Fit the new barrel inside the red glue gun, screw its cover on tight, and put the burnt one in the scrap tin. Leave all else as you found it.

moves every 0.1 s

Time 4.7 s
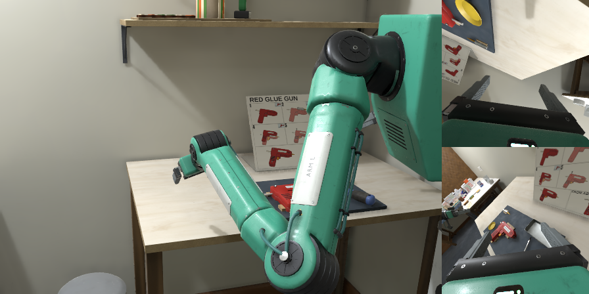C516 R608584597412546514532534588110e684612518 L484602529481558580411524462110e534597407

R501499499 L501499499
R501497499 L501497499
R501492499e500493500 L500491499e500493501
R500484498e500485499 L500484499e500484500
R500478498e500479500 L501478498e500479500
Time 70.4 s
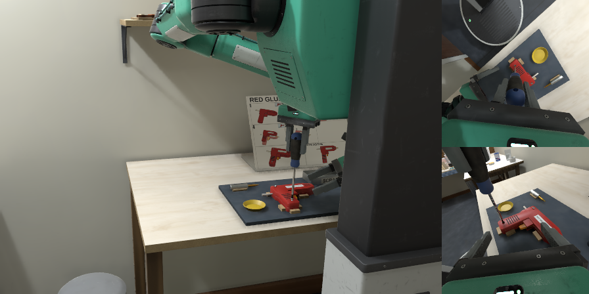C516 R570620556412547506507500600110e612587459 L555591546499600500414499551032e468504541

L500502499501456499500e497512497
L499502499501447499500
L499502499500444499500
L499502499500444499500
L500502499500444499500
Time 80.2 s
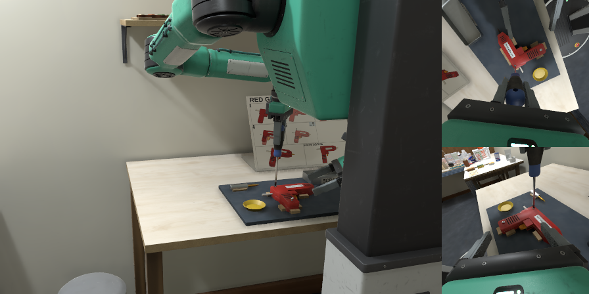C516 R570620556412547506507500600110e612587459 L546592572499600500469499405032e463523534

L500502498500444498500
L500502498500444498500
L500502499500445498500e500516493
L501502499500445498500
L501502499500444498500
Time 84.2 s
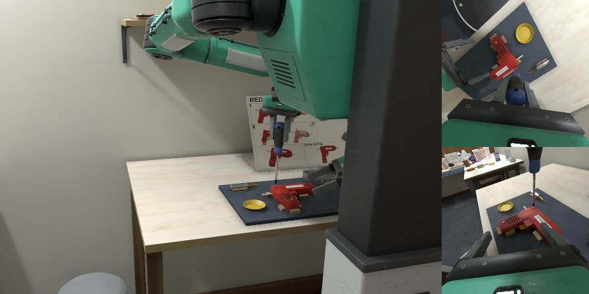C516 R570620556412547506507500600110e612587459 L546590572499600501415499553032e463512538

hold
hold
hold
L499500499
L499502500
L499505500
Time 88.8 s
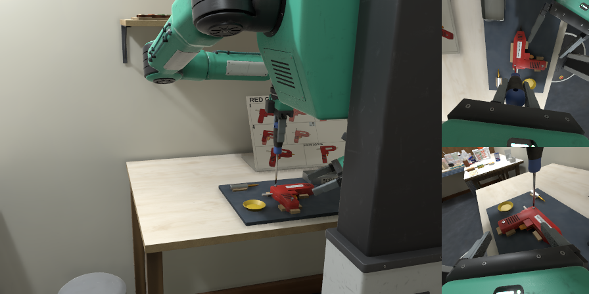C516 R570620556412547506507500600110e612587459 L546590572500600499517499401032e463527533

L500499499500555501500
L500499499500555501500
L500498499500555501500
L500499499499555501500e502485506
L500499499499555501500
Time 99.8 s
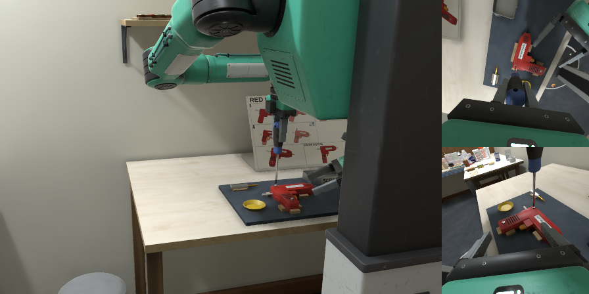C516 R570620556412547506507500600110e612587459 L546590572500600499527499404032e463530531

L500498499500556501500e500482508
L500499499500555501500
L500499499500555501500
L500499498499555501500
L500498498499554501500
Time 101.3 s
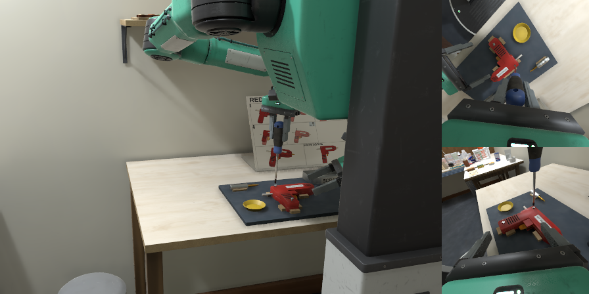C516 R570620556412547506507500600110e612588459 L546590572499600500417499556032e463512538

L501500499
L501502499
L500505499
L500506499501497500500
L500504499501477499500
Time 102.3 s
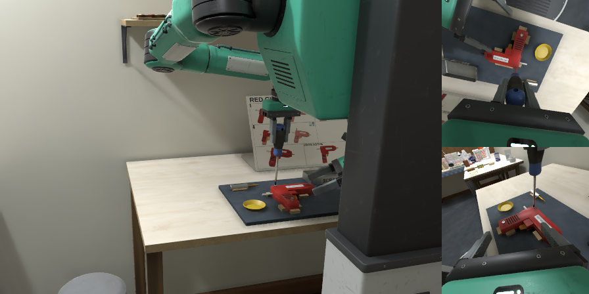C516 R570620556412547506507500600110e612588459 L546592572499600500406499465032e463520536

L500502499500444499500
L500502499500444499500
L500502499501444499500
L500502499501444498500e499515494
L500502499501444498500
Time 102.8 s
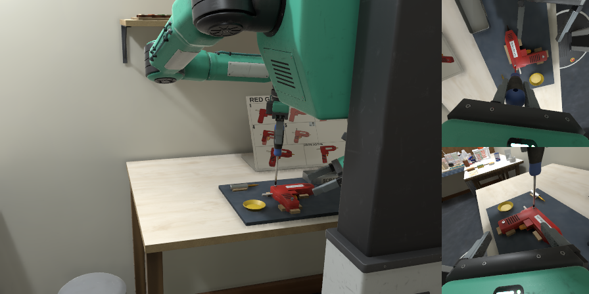C516 R570620556412547506507500600110e612587459 L546592573499600499493499400032e464526533

L500502499501445498500
L500502499501444498500
L500502499501444498500
L500502499501444498500e501517491
L500502499501444498500
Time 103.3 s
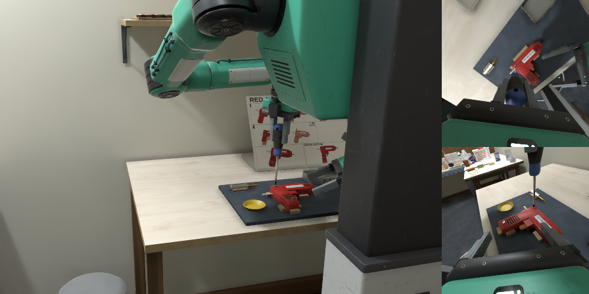C516 R570620556412547506507500600110e612587459 L546592573500600499582500442032e465535529

L500502499501444498500
L500502499501444498500
L500502500501443498500e505519490
L500502500501443498500
L501502499501444498500
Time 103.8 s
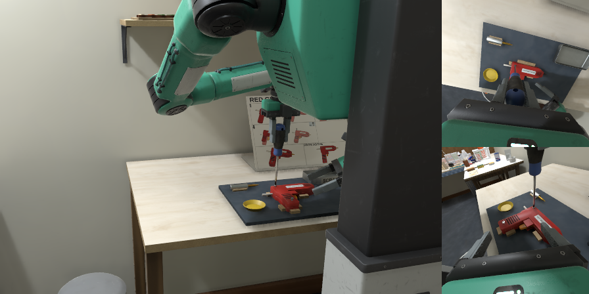C516 R570620556412547506507500600110e612587459 L546592573500600499591500542032e468545524

L501502499502446499500
L500502499502453499500e507517489
L500501500501464498500
L500497500
L500492499501504499500
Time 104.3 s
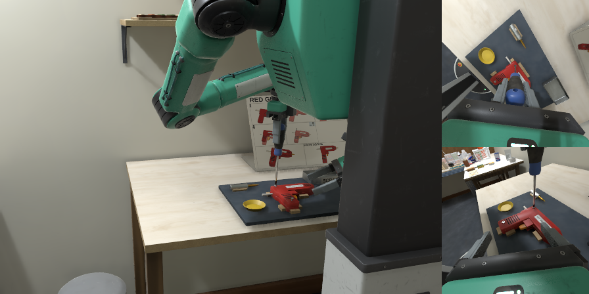C516 R570620556412547506507500600110e612587459 L546592573500600500550500587032e472553520

L500492499501528499500
L500496498500546500500
L500499498499554501500e490478513
L500499499499554501500
L499499499499554501500
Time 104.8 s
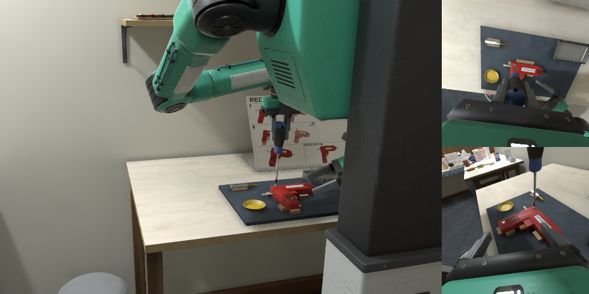C516 R570620556412547506507500600110e612587459 L546590573501600500599499515032e467544525

L500499499500555501500
L500498499500556501500
L499498499499555501500
L499499499499555501500e496480510
L500499499500555501500
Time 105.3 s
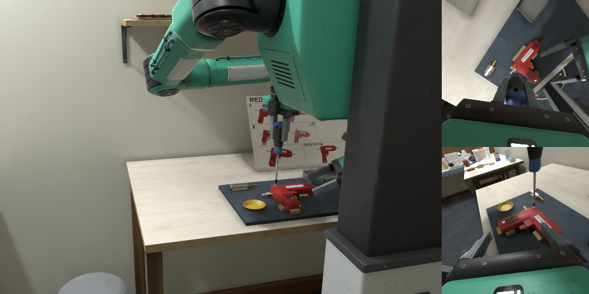C516 R570620556412547506507500600110e612588459 L546590573500600499563499422032e464534530

L500498499500555501500
L500498498499554501500
L500499498499555501500
L500499499500555501500
L500498499500555501500e499483506
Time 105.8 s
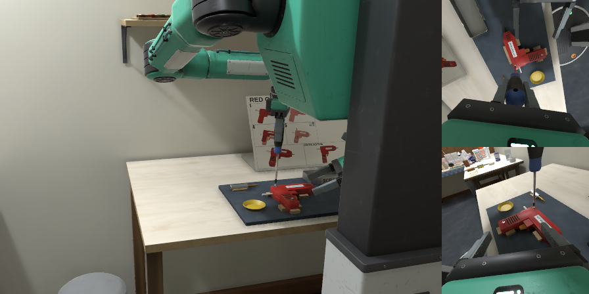C516 R570620556412547506507500600110e612588459 L546590573499600499475499403032e463526533

L500499499499555501500
L500499499499555501500
L500499499499555500500
L499498499500555500500
L499499499500556501500
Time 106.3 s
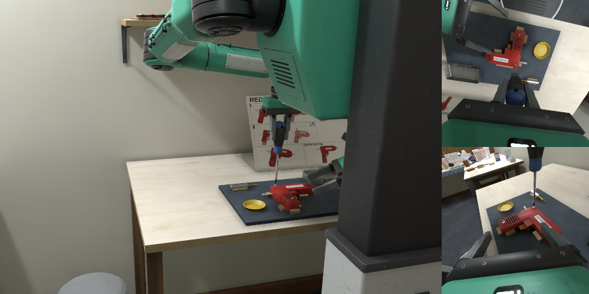C516 R570620556412547506507500600110e612587459 L546590573499600500402499482032e463519536

L500498499500555501500e501485505
L501499499499553501500
L500498499500542501500
L500499499500529500500
L499499499500514500500
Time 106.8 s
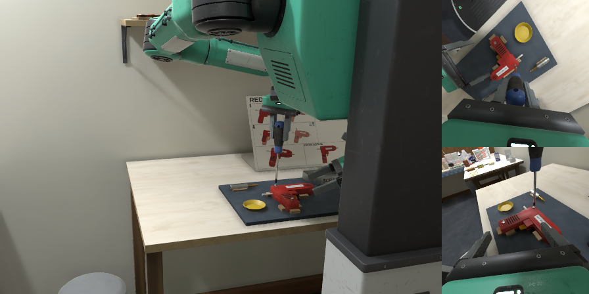C516 R570620556412547506507500600110e612588459 L546590573499600501415499553032e463513537

L499499499500504500500
L500499499500501500500
hold
hold
L500504498
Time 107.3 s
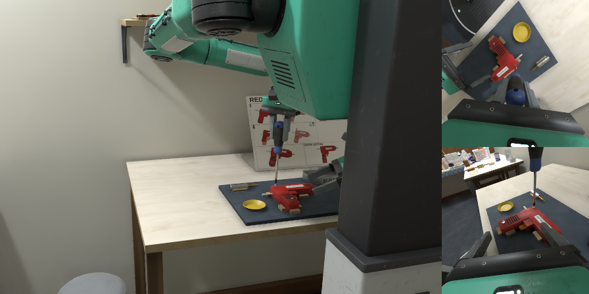C516 R570620556412547506507500600110e612588459 L546590573499600500417499556032e463513538

L500508498500496500500
L500506499500477500500
L500502499501456499500
L500502499501446499500e499512496
L500502499501445499500
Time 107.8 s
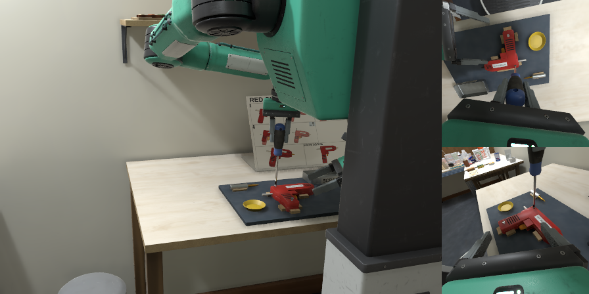C516 R570620556412547506507500600110e612588459 L546592572499600500400499495032e463517536

L500502499501444499500
L500502499501444499500
L499502499501445498500e499513495
L499502499501445498500
L500502499501444498500
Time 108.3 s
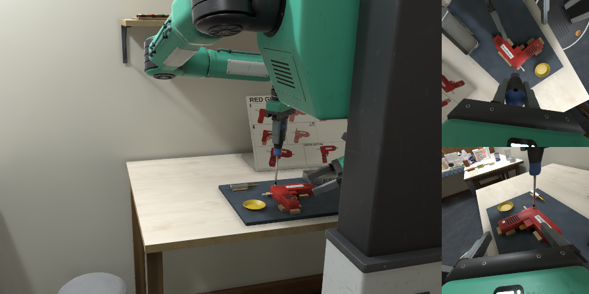C516 R570620556412547506507500600110e612587459 L546592573499600500453499412032e463524534

L500502499501444499500
L500502499501444498500e500516493
L500502499501444498500
L500502499501444498500
L500502499501444498500
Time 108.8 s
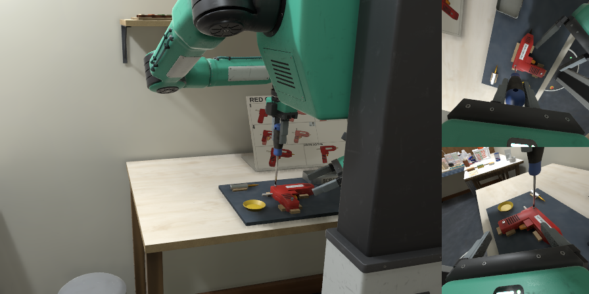C516 R570620556412547506507500600110e612587459 L546592573499600500552500415032e464532530

L500502499501444498500e502517492
L500502499501444498500
L500502499501444498500
L501502499501444498500
L500502499501444498500e506520489
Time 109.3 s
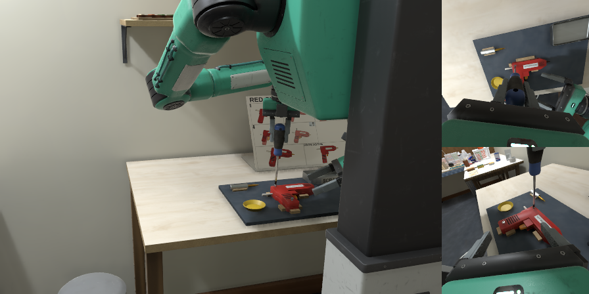C516 R570620556412547506507500600110e612588459 L546592573500600500600500502032e467542526

L500502499501445498500
L500502499501445498500
L501502499501445498500e509520488
L500502499501452498500
L500501499501464498500
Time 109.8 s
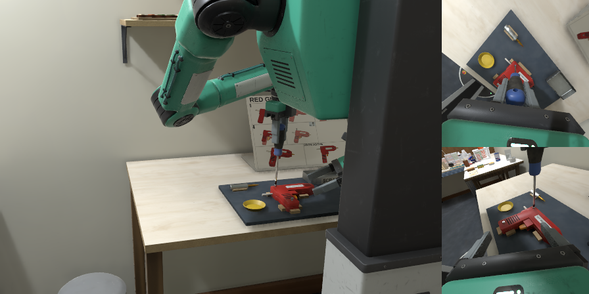C516 R570620556412547506507500600110e612587459 L546592573500600500557500582032e471552521

L500497499
L501492499500504499500
L501492499500528500500
L500496499500546501500e489480512
L500498499500553501500e489478513
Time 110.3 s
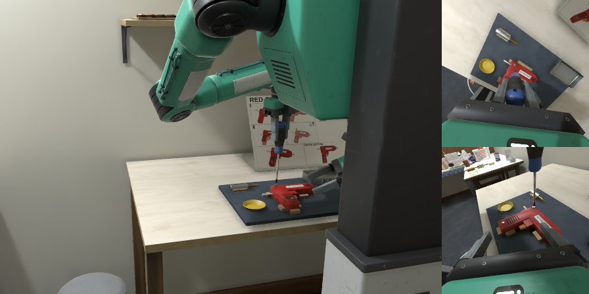C516 R570620556412547506507500600110e612587459 L546590573500600501585499553032e470549522

L499499499499555501500
L499499499499555501500
L500498499499555501500
L500498499499555501500
L500499499499555501500e494479510
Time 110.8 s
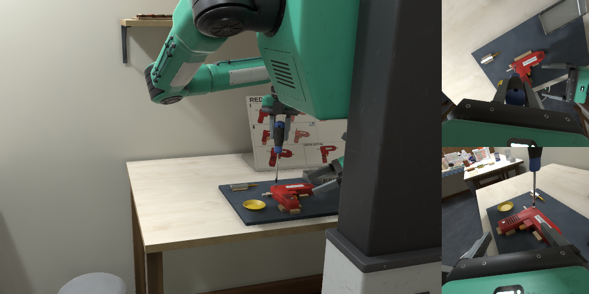C516 R570620556412547506507500600110e612588459 L546590573500600499589499455032e465539528

L500499499499555500500
L499499499500555500500
L499499499500555501500
L500498498500555501500
L501498498499556501500
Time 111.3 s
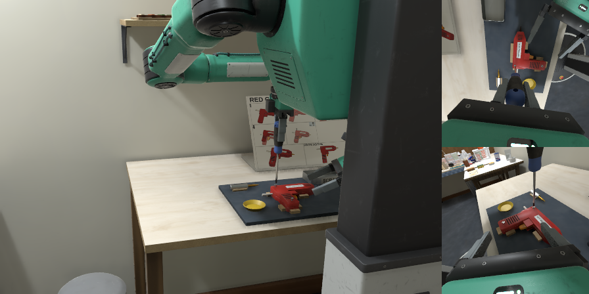C516 R570620556412547506507500600110e612588459 L546589572500600499506499400032e463529532

L500499499499555501500
L500499499500555501500
L499499499500555501500e499483506
L499499499500555501500
L500498499499555501500
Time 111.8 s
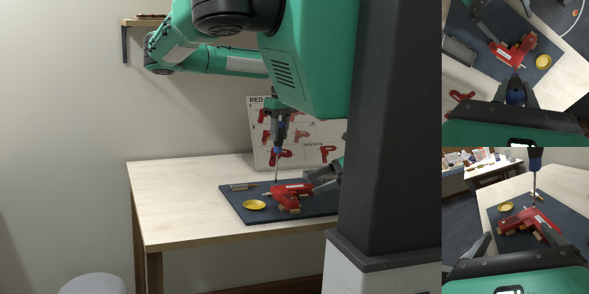C516 R570620556412547506507500600110e612587459 L546590573499600500423499436032e463521535

L500498499499555501500
L500499499500555500500
L500498499500555500500
L500499498499553501500
L500499499500542501500
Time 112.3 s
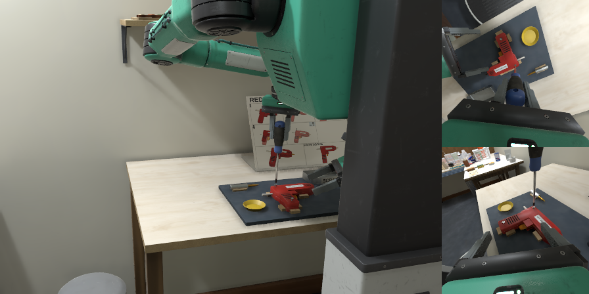C516 R570620556412547506507500600110e612587459 L546589572499600500405499532032e463515537

L500499499500529500500
L500498499500514500500
L500499499500505500500
L500499499
hold
L500499499
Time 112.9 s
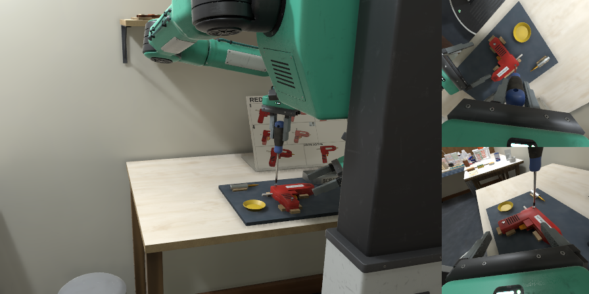C516 R570620556412547506507500600110e612587459 L546589572500600500418500557032e463514537

L499504499e502499501
L499508499500496500500
L500506499500477500500
L500502499501456500500
L500502499501447499500
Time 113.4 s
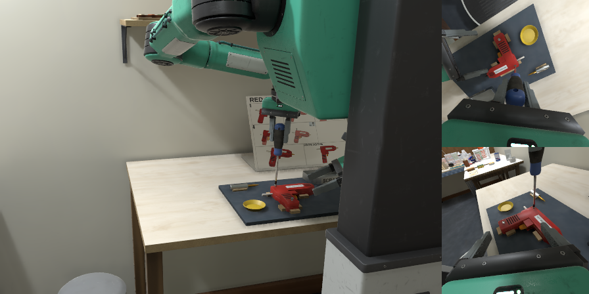C516 R570620556412547506507500600110e612587459 L546591572499600500404499527032e464516537

L499502499501444499500
L500502499501445499500e499512496
L500502499501444499500
L500502499501444499500
L500502498501444498500
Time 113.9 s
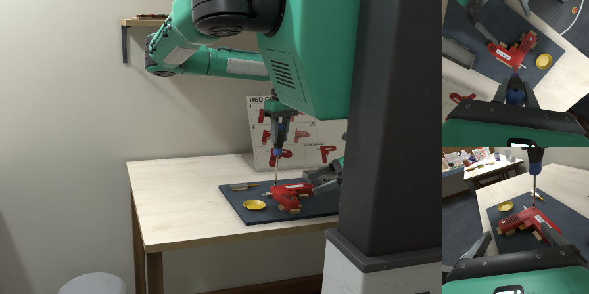C516 R570620556412547506507500600110e612588459 L546591573499600500421499438032e463523534

L499502499501444498500e499516493
L500502499501444498500
L500502499500444498500
L500502499501445498500e501516493
L500502499501444498500
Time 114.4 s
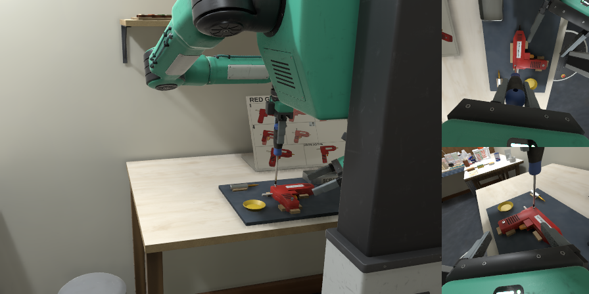C516 R570620556412547506507500600110e612587459 L546591573500600499523500403032e464531531

L500502499501444498500
L500502499501444498500
L500502499501444498500e504518491
L501502499501444498500
L501502499501444498500
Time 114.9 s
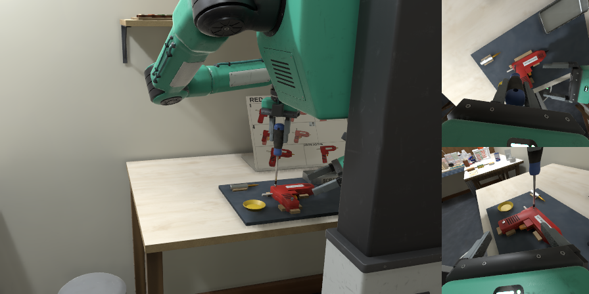C516 R570620556412547506507500600110e612587459 L546591573500600500592500462032e466540527

L500502499501445498500
L500502499501444498500e507520489
L500502499501444498500
L501502499501444498500
L501502499501444499500e512521488
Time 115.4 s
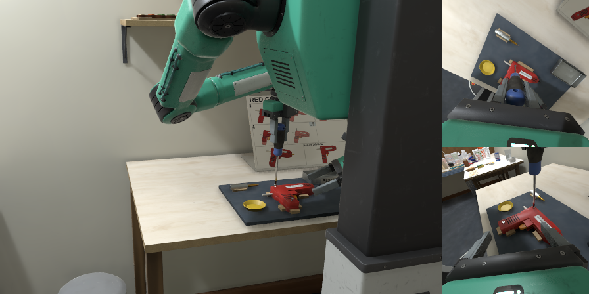C516 R570620556412547506507500600110e612587459 L546591573500600500574500568032e471551521

L500502499501444499500
L500502499501445498500
L500501499501447498500e515519486
L500498499501462499500
L500495499501480499500
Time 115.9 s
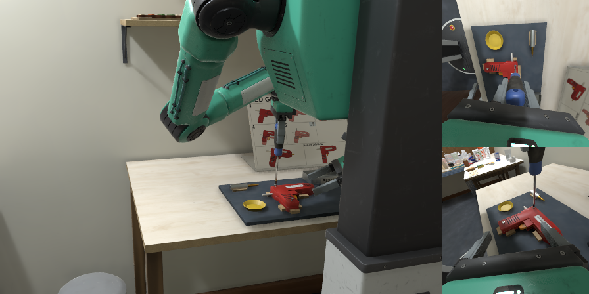C516 R570620556412547506507500600110e612588459 L546591573500600500490500600032e478560515

L500494499501491500500
hold
hold
hold
L499495499
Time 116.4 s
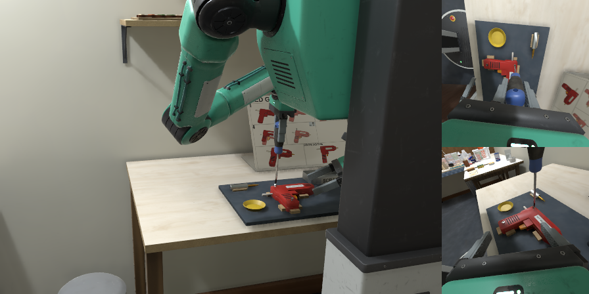C516 R570620556412547506507500600110e612588459 L546590573499600501483499598032e479561515

L498490498500501500500
L495487494501503499500
R500500499500500499493 L489487489502506498500
R499500501500500498500 L481491483504510498500
R499499503501499497487 L476495479505514498500
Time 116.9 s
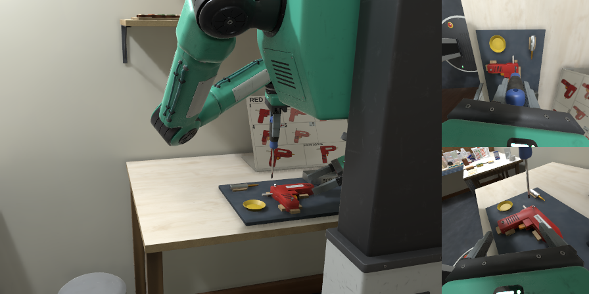C516 R570620556413548506507500600096e612588460 L540585567502600506494494600032e472561512

R499500507501497494500 L474498477505515497500e460500480
R499501510501495490493 L473498476505515497500
R499501513501494488500 L473499476506516497500
R499501514501493486492 L473499476506516497500
R499501514501492486500 L474498476505515497500
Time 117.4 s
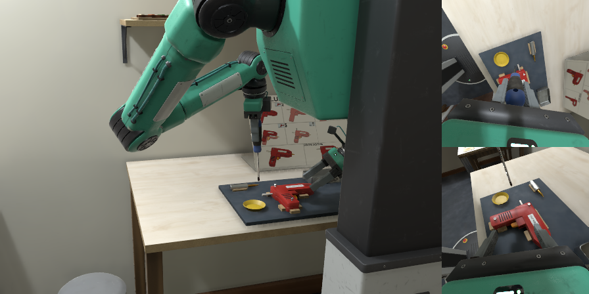C516 R569621563424565498496498600081e615589469 L526584555511598515523482596032e451561498

R499501515501492486493 L474498475505515497500
R499501516501493486500 L474499476506515498500
R499501516501493486493 L474499475506515498500
R500500516502493485500 L473499475506516497500
R500500515502493486500 L474498476506516497500e461478460
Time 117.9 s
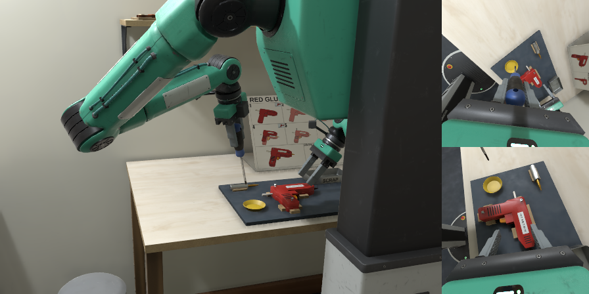C516 R568621572445583491481498598067e618590485 L511584541522595522548470582032e430555477

R500500513501493487500 L474498475505515497500e463474460
R500499512501494489500 L474498475505515497500
R501499509501496492500 L475499476505515497500
R501499505500498496500 L478499478505514498500
R501500502500499498500 L484498483504510499500
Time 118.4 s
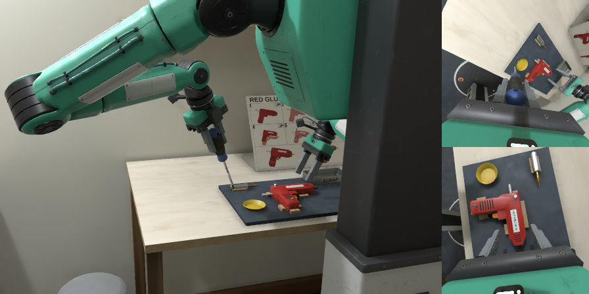C516 R568622577459590488473500596067e619589496 L498583529532591524566460563032e413540454

R501500500 L490498489503506499500
L495499494
L499500497500501500500
hold
hold
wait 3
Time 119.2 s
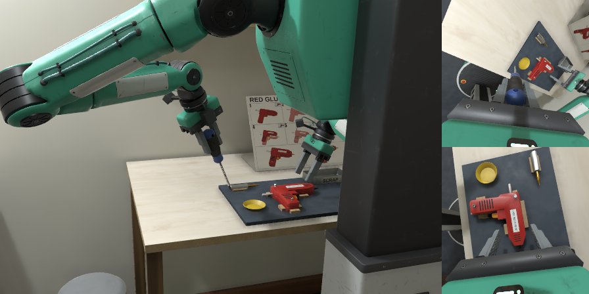C516 R568622577460591489473500596067e619589497 L496583526534591524568458560032e411535449

L502499500
R502500499 L503499500
hold
hold
hold
R500502499
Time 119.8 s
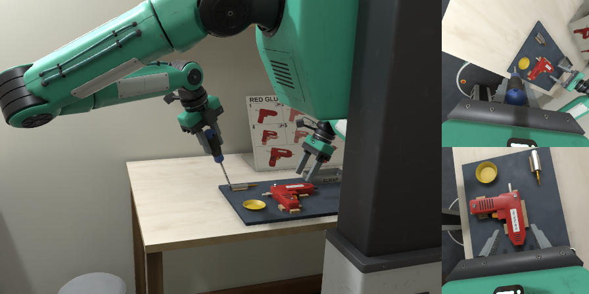C516 R568622577460591489473500596067e619589496 L497583527534591524568458560032e411535450

R498506499
R496511498
R494515497
R494516497
R496513498
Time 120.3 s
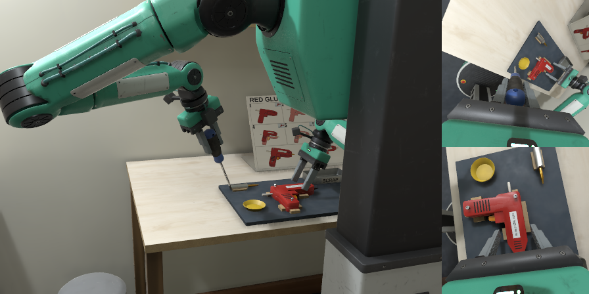C516 R565629576459591488473500596067e618589495 L497583527534591524568458560032e411535450

R498508498
R499504499
hold
hold
R501499499500500501460
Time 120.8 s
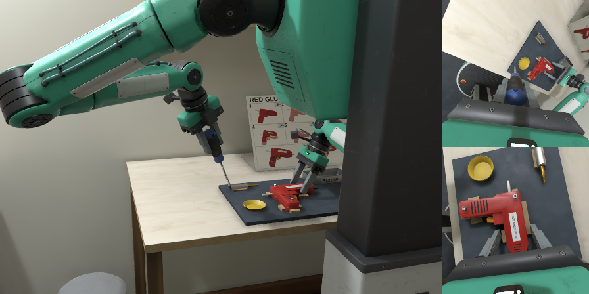C516 R564631576459591488473500596067e617589495 L497583527534591524568458560032e411535450

R501499499500500501460
R501499499500501500460
R501499499500500500490
R501499499500500500490
R501498499500500500490
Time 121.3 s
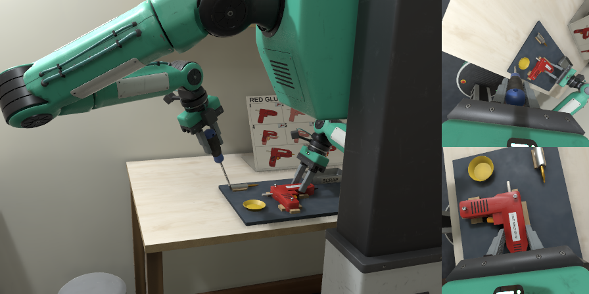C516 R564631576459591489473500596045e617589495 L497583527534591524568458560032e411535450

R501496499
R501494499 L501499499
R501492500
R501493500
R501495499
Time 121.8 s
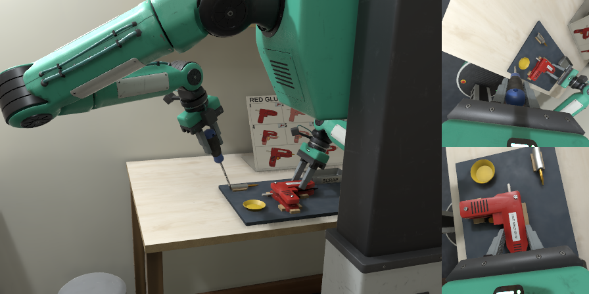C516 R564628576459591489473500596045e617589495 L496583527534591524568458560032e411535449

R501497499
hold
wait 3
R503496500
R507493500
R517492501
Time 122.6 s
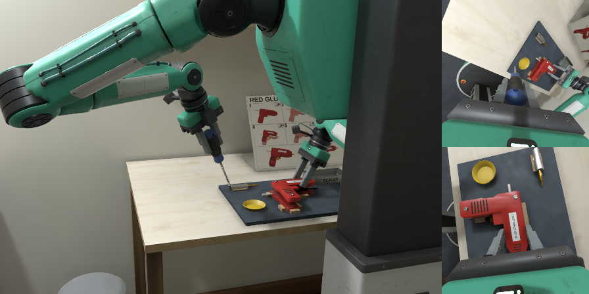C516 R565626576459591489473500596045e618589495 L496583527534591524568458560032e411535449

R529493503
R541495505
R549499506
R552500506
R553500506
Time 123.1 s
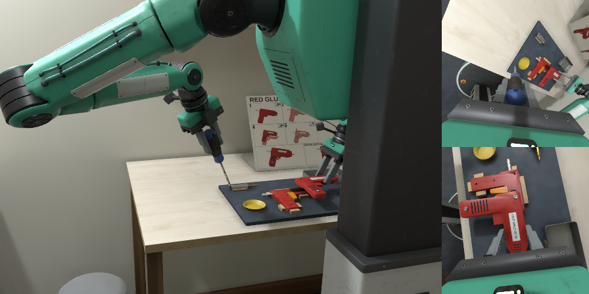C516 R584625579459590489473500596045e629589496 L497583527534591524568458560032e411535450

R549502505
R544506504
R532513503500499500500
R520518502
R509519501
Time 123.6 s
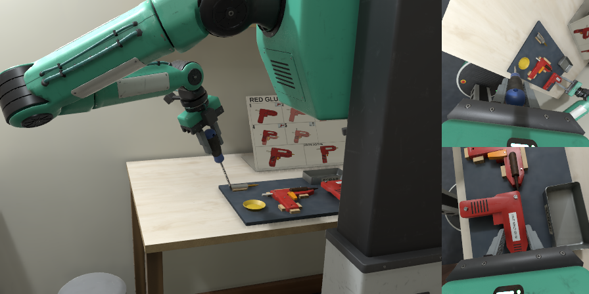C516 R607630583459590488472500596045e639587497 L497583527534591524568458560032e411535449

R502517499
R500511499
R500505499
hold
hold
